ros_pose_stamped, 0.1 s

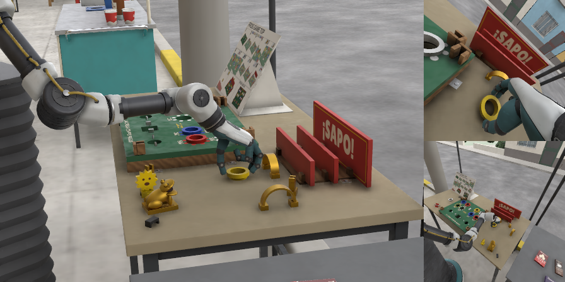R 467 -559 25, 0 0 -100, 87 -50 0, 59, tips 15 10 125, 24 84 125, 6 84 125, -10 40 66, -21 39 59. Base. Camera -555 -1677 600, 61 73 -31, 76 -65 -4
pose: {position: {x: 0.4670, y: -0.5589, z: 0.0254}, orientation: {x: -0.865, y: -0.502, z: 0.001, w: 0.001}}
gripper: {position: 0.0588}
thumb: {thumb_x: 0.0152, thumb_y: 0.0100, thumb_z: 0.1245}
index: {index_x: 0.0240, index_y: 0.0836, index_z: 0.1254}
middle: {middle_x: 0.0064, middle_y: 0.0839, middle_z: 0.1254}
ring: {ring_x: -0.0097, ring_y: 0.0399, ring_z: 0.0657}
little: {little_x: -0.0215, little_y: 0.0388, little_z: 0.0593}
base: {forward: 0.0000, left: 0.0000, turn_left: 0.000}

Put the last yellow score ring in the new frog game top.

pose: {position: {x: 0.4670, y: -0.5591, z: 0.0207}, orientation: {x: -0.866, y: -0.500, z: 0.000, w: -0.001}}
gripper: {position: 0.0510}
thumb: {thumb_x: 0.0152, thumb_y: 0.0139, thumb_z: 0.1245}
index: {index_x: 0.0240, index_y: 0.0788, index_z: 0.1254}
middle: {middle_x: 0.0064, middle_y: 0.0790, middle_z: 0.1254}
ring: {ring_x: -0.0097, ring_y: 0.0399, ring_z: 0.0654}
little: {little_x: -0.0213, little_y: 0.0383, little_z: 0.0596}
